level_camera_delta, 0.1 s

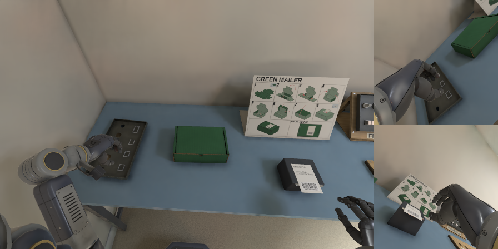R 475 558 151, 5 50 86, 2 -87 50, 25, tips 15 27 125, 21 67 126, 4 67 125, -13 68 122, -27 70 109. L -256 530 313, 5 98 16, -31 17 -93, 30, tips 15 -24 125, 21 -69 126, 4 -70 125, -12 -70 122, -27 -72 109. Base. Camera 1503, 0 76 66, 100 0 0

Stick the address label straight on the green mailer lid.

R478538506500500500499t499500500i500500500m500500500r500500500l500500500 L499500499500500500499m501500500l500500500
